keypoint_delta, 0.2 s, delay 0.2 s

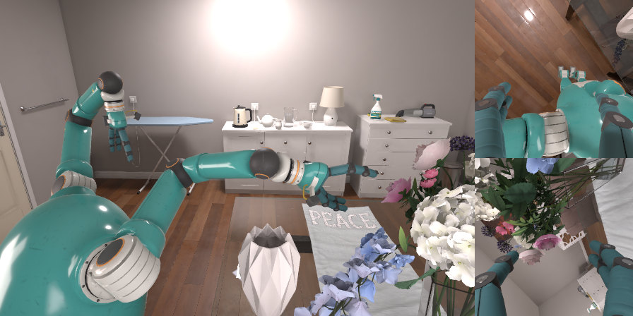R 280 315 622, 95 32 2, -30 86 41, 110, tips 0 -64 146, 12 63 147, -12 63 147. L -405 308 925, 0 100 0, 64 0 -77, 126, tips 0 75 145, 12 -74 147, -12 -74 147. Camera 726, -1 34 94, 100 2 0

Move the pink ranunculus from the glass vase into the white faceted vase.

R526528499493446518527469509t500500500i500500500m500500500 L500500500
